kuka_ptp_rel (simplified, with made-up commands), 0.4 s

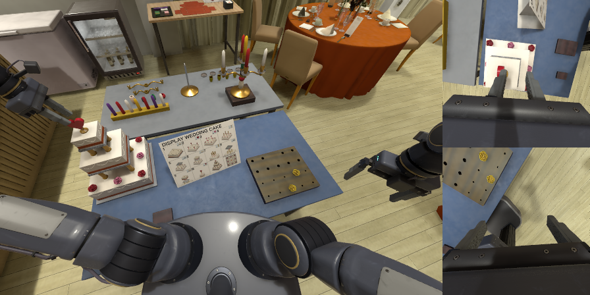R joints -12 -27 -37 114 -35 82 15, 200 -439 379, 0 0 -100, -57 -82 0, 110. L joints 67 36 71 51 -38 104 -87, 445 514 434, 10 -29 -95, -94 -33 0, 34. Torso joints 579. Base. Head -1 56. Camera 43 -1 828, 56 -2 -83, -3 -100 0

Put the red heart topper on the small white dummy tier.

L: PTP_REL {A1 28.10, A2 -16.46, A3 9.20, A4 25.93, A5 9.56, A6 -14.03, A7 -0.85}
L: GRIP(74.2)
